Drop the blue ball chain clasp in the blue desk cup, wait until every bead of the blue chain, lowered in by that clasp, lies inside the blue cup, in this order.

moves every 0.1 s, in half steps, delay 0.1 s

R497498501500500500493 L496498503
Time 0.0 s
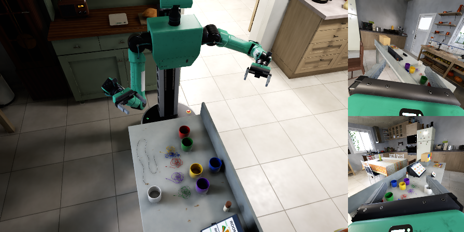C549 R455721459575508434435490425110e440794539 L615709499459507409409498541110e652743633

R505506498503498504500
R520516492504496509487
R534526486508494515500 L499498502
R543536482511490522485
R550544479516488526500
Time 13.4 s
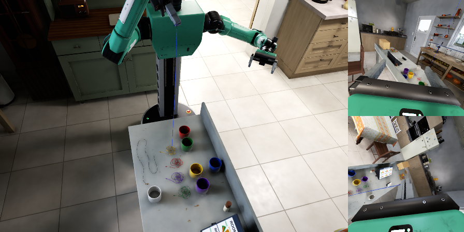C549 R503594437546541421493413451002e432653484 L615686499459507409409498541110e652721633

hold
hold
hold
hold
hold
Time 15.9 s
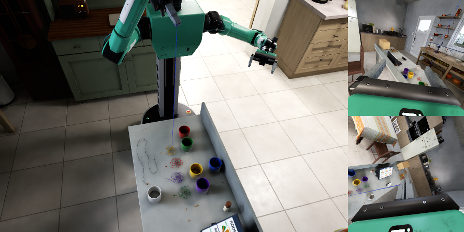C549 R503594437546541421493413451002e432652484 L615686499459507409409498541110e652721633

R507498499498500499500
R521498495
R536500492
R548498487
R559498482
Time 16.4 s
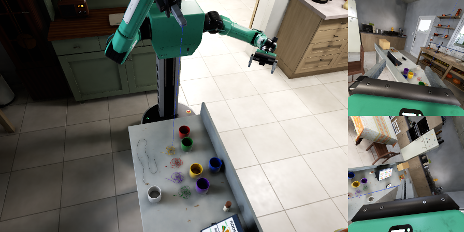C549 R510595435546540421493413451002e436652484 L615686499459507409409498541110e652721633

R569498480
R574498480
R574498480e554482508
R574498480e553480512
R572498479
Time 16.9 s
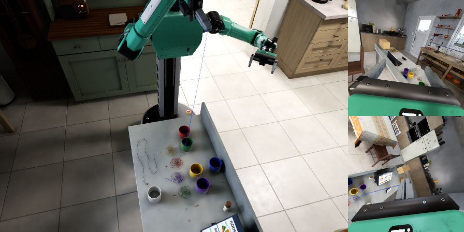C549 R531595429546541421493413451002e450648486 L616686499459507409409498541110e652721633

R574496480
R575498478
R575498478
R572498479 L496498503
R561498483
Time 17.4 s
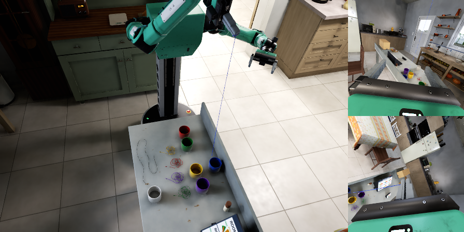C549 R553595422546541421493413451002e468641491 L616686499459507409409498541110e652721633

R548496487
R534496491
R523500494
R510518498502500501500
R499538502504500502500
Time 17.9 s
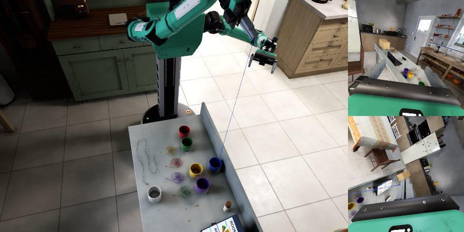C549 R565595419546541421493413451002e481636499 L615686499459507409409498541110e652721633

R495564502508500502500e485540472
R494584499513500505500
R496598500516498508500
R498608504518498509500
R498612504520498509500
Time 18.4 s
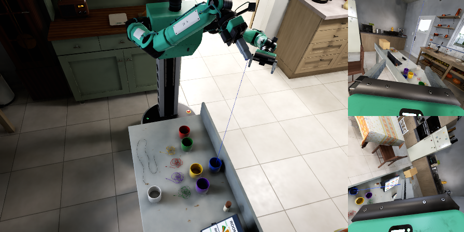C549 R564617418544551426498418442002e477648492 L615686499459507409409498541110e652721633

R496614503522498509500e498552483
R495612502523500512500e498546490
R496612503523500512500e508546493
R498612504523498512500e509550496
R498612504523498512500e511544497
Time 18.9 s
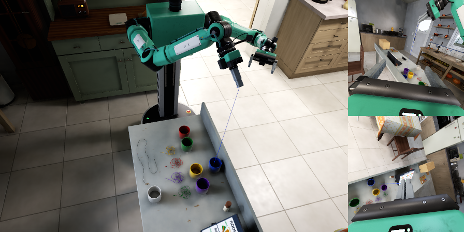C549 R565649418539569439506432427002e476664487 L615686499459507409409498541110e652721633

R496612503521500511500e508544497
R495612502521500511500
R495610502519500510500
R496610503518500509500
R496610503518498509500
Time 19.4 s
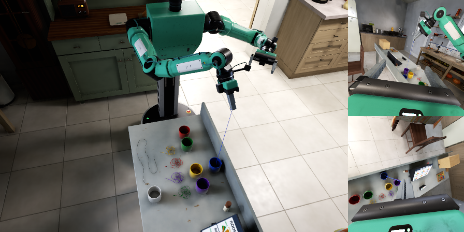C549 R565681418531584454513449415002e477677486 L615686499459507409409498541110e652721633

R496610503516498508500
R498608504514500507500e512540507
R496608503511500508500e510538507
R496608503510500507500e508542511
R496608503509500505500e510546512
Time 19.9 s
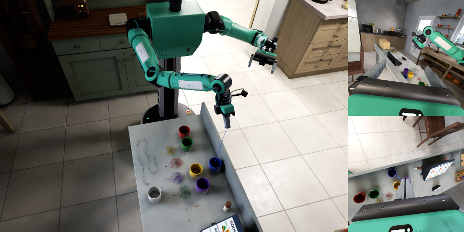C549 R565712418523591467517462409002e479690488 L615686499459507409409498541110e652721633

R496608503507500504500e510544512
R497608501505500503500
R497606501
R496606503502500501500
R495606504
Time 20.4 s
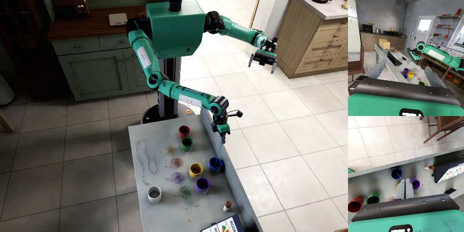C549 R565742418521594472518468407002e480704491 L615686499459507409409498541110e652721633

R496606503
R496608503
R496606503e521524520
R496594503
R496578503
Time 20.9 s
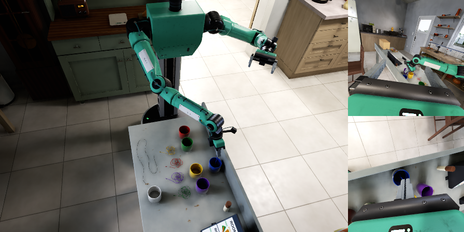C549 R565773418521594472518469407002e483715496 L615686499459507409409498541110e652721633

R495566504
R495550504
R495530502
R495516504
R495506504
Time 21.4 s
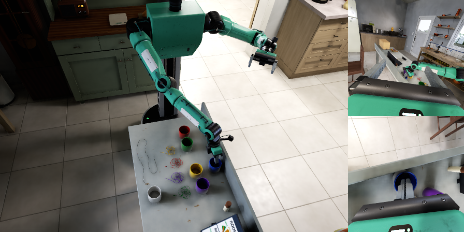C549 R565787418521594472519469407002e490717500 L615686499459507409409498541110e652721633

hold
hold
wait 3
R495494504
R494492506
hold
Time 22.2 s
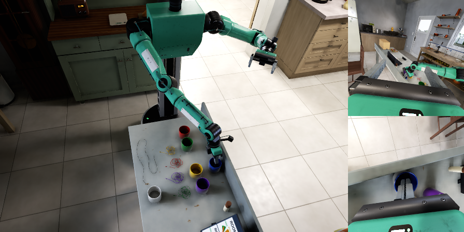C549 R565788418521594472519468407002e491716501 L615686499459507409409498541110e652721633

hold
hold
hold
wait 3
R496496503500500500517
hold
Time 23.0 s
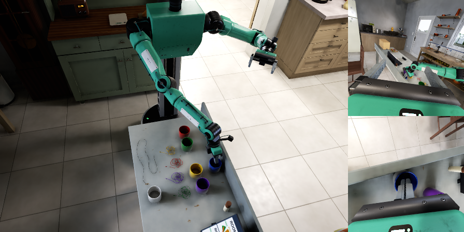C549 R565788418521594472519468407002e490717500 L615686499459507409409498541110e652721633

R497496505
hold
R495486504
R495468504
R492444503500500500521
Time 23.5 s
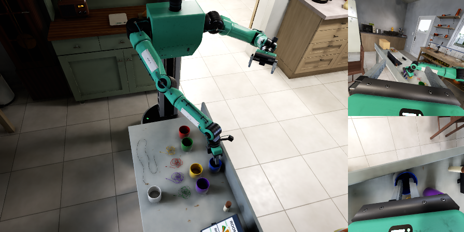C549 R565787418521594472519469407019e490717500 L615686499459507409409498541110e652721633

R489422503
R486410501500500500526
R482410500e470476475
R483424498
R485444499
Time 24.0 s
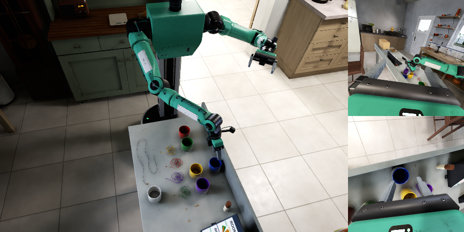C549 R562767418520594472519468407060e479716494 L615686499459507409409498541110e652721633

R488464501
hold
hold
hold
hold
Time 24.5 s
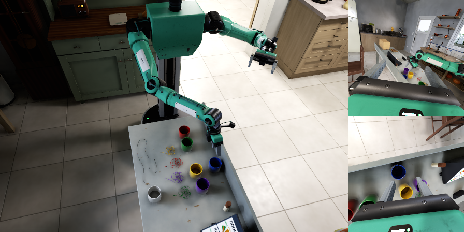C549 R560759418520594472519468407060e476714492 L615686499459507409409498541110e652721633

hold
hold
R497498501
hold
R497498501
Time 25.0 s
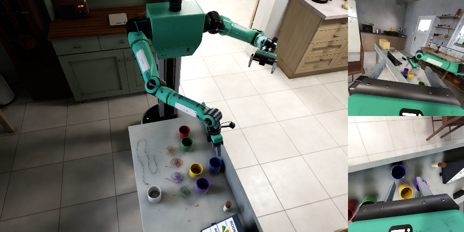C549 R560759418520594472519468407060e477714492 L615686499459507409409498541110e652721633

hold
hold
hold
hold
hold
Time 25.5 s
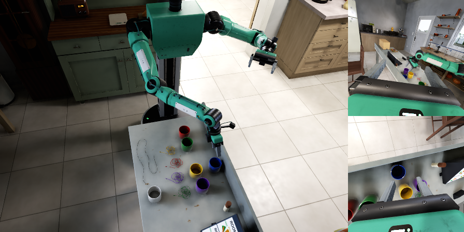C549 R560759417520594472519468407060e477713492 L615686499459507409409498541110e652721633

hold
hold
hold
hold
hold
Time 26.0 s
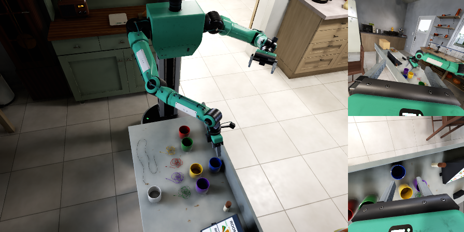C549 R560759417520594472519468407060e477713492 L615686499459507409409498541110e652721633

hold
hold
hold
hold
hold
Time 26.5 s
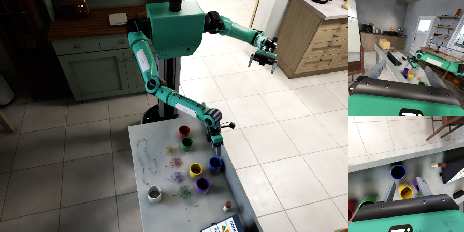C549 R560759417520594472519468407060e477713492 L615686499459507409409498541110e652721633

hold
hold
hold
hold
hold
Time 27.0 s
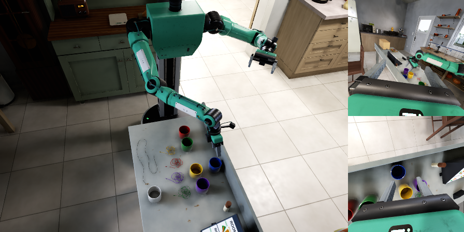C549 R560759417520594472519468407060e477713492 L615686499459507409409498541110e652721633

hold
hold
hold
hold
hold
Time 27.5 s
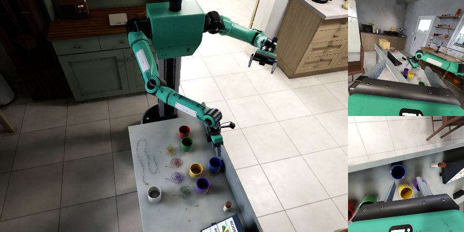C549 R560759417520594472519468407060e477713492 L615686499459507409409498541110e652721633

done
